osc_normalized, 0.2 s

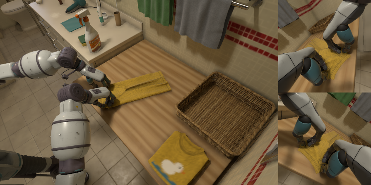R 489 80 21, 0 0 -100, 100 6 0, 7, tips 23 48 150, 29 74 152, 6 78 153. L 522 200 21, -1 -1 -100, -80 60 0, 8, tips 22 -48 150, 30 -75 152, 6 -78 153. Base. Camera 404 -467 771, 30 53 -79, 82 -57 -7

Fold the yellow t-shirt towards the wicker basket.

[0.007, -0.001, -0.003, 0.000, 0.000, 0.000, 1.00, 0.009, 0.032, -0.013, 0.000, -0.029, -0.010, 0.000, -0.022, -0.002, 0.011, -0.003, 0.005, 0.000, 0.000, 0.000, 1.00, 0.001, -0.044, -0.012, 0.000, 0.032, -0.007, -0.001, 0.027, -0.001, 0.000, 0.000, 0.000]
